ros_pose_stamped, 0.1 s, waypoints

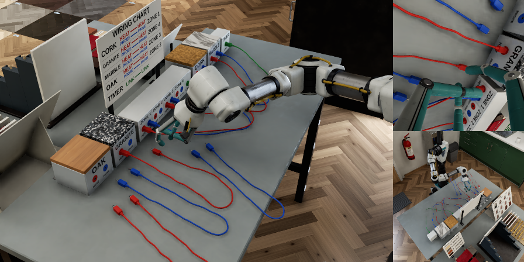R 681 -182 83, 45 -14 -88, 84 -26 47, 39, tips 0 37 173, 18 10 200, -18 10 200. Base. Camera 246 740 936, 28 -73 -62, -93 -36 0
pose: {position: {x: 0.6815, y: -0.1822, z: 0.0827}, orientation: {x: 0.780, y: 0.576, z: 0.147, w: 0.196}}
gripper: {position: 0.0390}
thumb: {thumb_x: 0.0000, thumb_y: 0.0371, thumb_z: 0.1730}
index: {index_x: 0.0177, index_y: 0.0102, index_z: 0.1996}
middle: {middle_x: -0.0176, middle_y: 0.0098, middle_z: 0.1997}
base: {forward: 0.0000, left: 0.0000, turn_left: 0.000}

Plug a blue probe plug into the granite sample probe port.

pose: {position: {x: 0.6474, y: -0.2015, z: 0.0799}, orientation: {x: 0.798, y: 0.554, z: 0.135, w: 0.195}}
gripper: {position: 0.0397}
thumb: {thumb_x: 0.0000, thumb_y: 0.0373, thumb_z: 0.1722}
index: {index_x: 0.0179, index_y: 0.0102, index_z: 0.1993}
middle: {middle_x: -0.0172, middle_y: 0.0105, middle_z: 0.1992}
base: {forward: 0.0000, left: 0.0001, turn_left: 0.000}
